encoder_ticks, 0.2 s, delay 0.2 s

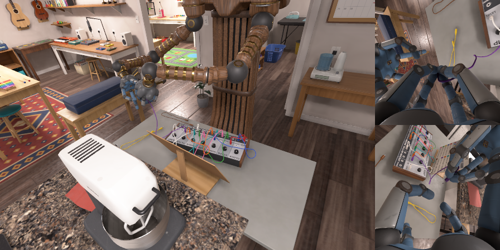R joints 78 55 -81 99 103 -73 30, 674 -305 299, 23 78 -57, 96 -29 0, 27, tips 0 -24 163, 143 0 160, 0 23 163, -139 0 163. L joints 11 72 -77 76 94 -72 -3, 699 -220 318, -16 -55 -82, -51 76 -41, 5, tips 0 12 178, 11 0 178, 0 -12 178, -14 0 179. Torso joints 428. Base. Camera 1362 641 879, -62 -51 -59, -58 81 -9
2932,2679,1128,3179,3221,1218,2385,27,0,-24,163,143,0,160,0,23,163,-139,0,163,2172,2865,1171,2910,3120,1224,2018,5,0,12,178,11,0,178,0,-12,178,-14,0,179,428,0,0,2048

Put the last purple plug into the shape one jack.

2956,2688,1114,3188,3200,1197,2313,44,0,-32,163,146,0,158,0,32,163,-146,0,157,2230,2865,1161,2947,3109,1193,1955,0,-1,-9,164,-19,-1,156,-1,21,154,20,-1,154,428,0,0,2048
